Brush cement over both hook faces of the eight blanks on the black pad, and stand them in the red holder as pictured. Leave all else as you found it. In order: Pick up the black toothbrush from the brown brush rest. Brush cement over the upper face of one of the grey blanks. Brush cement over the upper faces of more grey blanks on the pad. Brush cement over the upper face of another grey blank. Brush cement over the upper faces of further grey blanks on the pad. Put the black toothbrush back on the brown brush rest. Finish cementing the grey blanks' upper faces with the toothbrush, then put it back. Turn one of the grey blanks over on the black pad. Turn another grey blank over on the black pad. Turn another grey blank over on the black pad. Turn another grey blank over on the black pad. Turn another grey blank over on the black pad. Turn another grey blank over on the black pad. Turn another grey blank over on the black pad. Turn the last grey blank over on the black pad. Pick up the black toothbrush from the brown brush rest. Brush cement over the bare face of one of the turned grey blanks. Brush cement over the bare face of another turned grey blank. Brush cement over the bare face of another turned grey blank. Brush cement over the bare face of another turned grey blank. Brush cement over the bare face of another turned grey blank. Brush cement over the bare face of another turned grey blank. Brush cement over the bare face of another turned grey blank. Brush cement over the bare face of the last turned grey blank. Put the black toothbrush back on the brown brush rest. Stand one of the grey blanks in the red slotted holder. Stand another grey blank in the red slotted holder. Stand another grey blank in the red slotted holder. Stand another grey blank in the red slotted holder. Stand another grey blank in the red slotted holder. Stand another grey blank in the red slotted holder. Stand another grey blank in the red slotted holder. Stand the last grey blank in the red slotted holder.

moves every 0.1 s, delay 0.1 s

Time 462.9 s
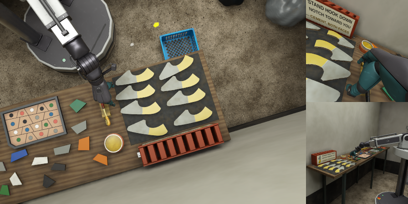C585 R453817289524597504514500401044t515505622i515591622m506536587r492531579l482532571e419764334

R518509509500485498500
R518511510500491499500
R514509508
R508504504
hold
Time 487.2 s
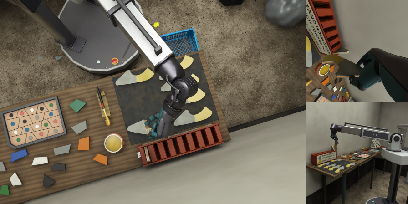C585 R494755251423562486528513405013t518528621i514579623m507532570r492528565l483531557e507721303

hold
R501500500500500501500
hold
hold
R504501490501498499500
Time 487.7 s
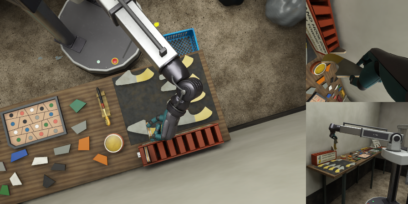C585 R495754250420559485528513405013t517528622i515579623m507532570r492529565l483531557e510721302

R509502478503497498500
R513504467503497497500
R514505461502497497500
R511508466
R507510477
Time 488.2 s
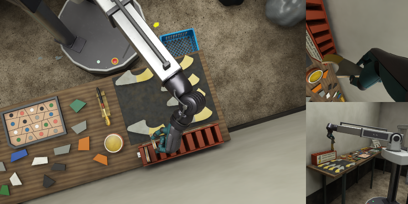C585 R501756235423562484533516407013t517528622i515579623m507532570r492529565l483531557e514721286

R503506489500500500500
hold
hold
hold
hold
